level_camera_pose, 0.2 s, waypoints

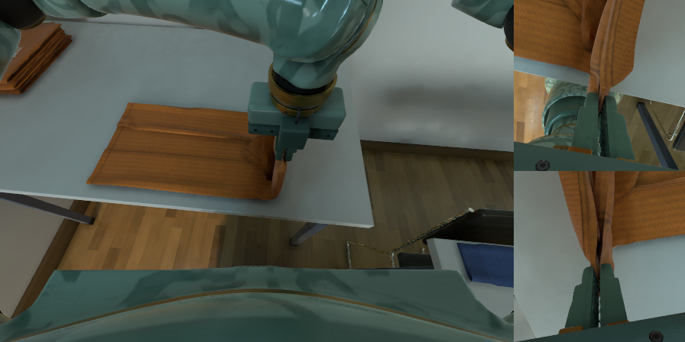R 68 285 388, 1 100 -1, -100 1 9, 4. L 46 286 181, 0 100 0, 100 0 -10, 5. Base. Head 0 63. Camera 472, 0 89 45, 100 0 0
R517571347501600499400501509004 L512572295500600500600500490005 B500500500 E500500

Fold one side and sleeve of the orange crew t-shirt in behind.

R512566348501600500400501509000 L507567296499600500600501491000
